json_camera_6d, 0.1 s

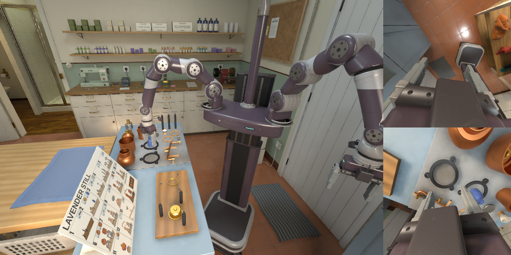R -268 88 1106, 0 88 47, -80 -29 53, 66. L 538 215 594, -1 88 48, -86 -25 44, 94. Base. Camera 1585, 1 -88 -48
{"right": {"position": [-0.268, 0.088, 1.106], "rotation": [-0.599, 0.376, -0.707, -0.801, -0.285, 0.527], "gripper": 0.066}, "left": {"position": [0.538, 0.215, 0.594], "rotation": [-0.505, 0.412, -0.759, -0.863, -0.250, 0.439], "gripper": 0.094}, "base": [0.000, 0.000, 0.000]}

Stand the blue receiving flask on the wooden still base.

{"right": {"position": [-0.283, 0.061, 1.154], "rotation": [-0.627, 0.370, -0.685, -0.779, -0.305, 0.548], "gripper": 0.066}, "left": {"position": [0.538, 0.215, 0.594], "rotation": [-0.505, 0.411, -0.759, -0.863, -0.249, 0.439], "gripper": 0.094}, "base": [0.000, 0.000, 0.001]}
